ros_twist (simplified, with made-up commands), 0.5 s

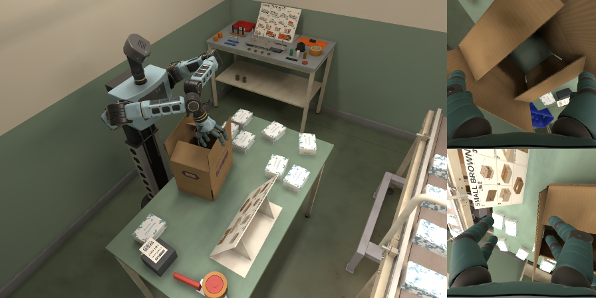R 590 -98 420, 34 11 -94, -92 -17 -35, 85, tips 19 -51 132, 19 51 131, -19 51 131, -19 -51 131. L 417 -10 375, 1 -6 -100, 87 -50 4, 112, tips 18 89 117, 19 -88 117, -19 -89 117, -19 89 117. Base. Camera 1190 -834 1338, -42 56 -72, 83 55 -6

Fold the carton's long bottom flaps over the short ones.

right_twist: {linear: {x: 0.040, y: 0.012, z: 0.000}, angular: {x: 0.00, y: -0.14, z: -0.02}}
right_gripper: {position: 0.085}
right_thumb: {thumb_x: 0.000, thumb_y: 0.000, thumb_z: 0.000}
right_index: {index_x: 0.000, index_y: 0.000, index_z: 0.000}
right_middle: {middle_x: 0.000, middle_y: 0.000, middle_z: 0.000}
right_ring: {ring_x: 0.000, ring_y: 0.000, ring_z: 0.000}
left_twist: {linear: {x: -0.027, y: -0.034, z: -0.011}, angular: {x: 0.07, y: -0.05, z: -0.71}}
left_gripper: {position: 0.112}
left_thumb: {thumb_x: 0.000, thumb_y: 0.000, thumb_z: 0.000}
left_index: {index_x: 0.000, index_y: 0.000, index_z: 0.000}
left_middle: {middle_x: 0.000, middle_y: 0.000, middle_z: 0.000}
left_ring: {ring_x: 0.000, ring_y: 0.000, ring_z: 0.000}
cmd_vel: {linear: {x: 0.000, y: 0.000}, angular: {z: 0.000}}
